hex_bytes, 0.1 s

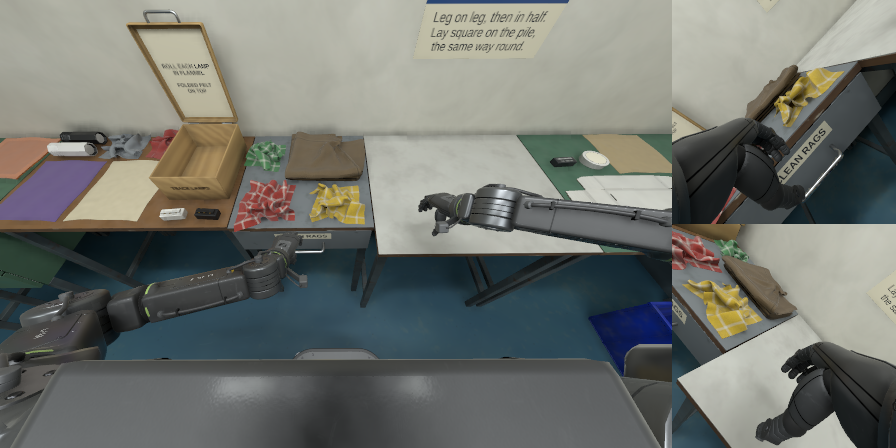R 245 487 339, -1 100 3, -21 -3 98, 64, tips 12 1 105, 17 77 105, 3 77 105, -11 78 102, -23 76 91. L -117 589 297, 3 97 23, -17 24 -96, 39, tips 12 -14 104, 18 -65 105, 3 -65 105, -10 -66 102, -23 -67 92. Base. Head 0 56. Camera 1408, 0 83 56, 100 0 0

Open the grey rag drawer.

80080080080080080035080080080080080080080080080080080080080080080080083E89F8BE7EA7B9843800800800800800800800800800800800800800800800800800800800800
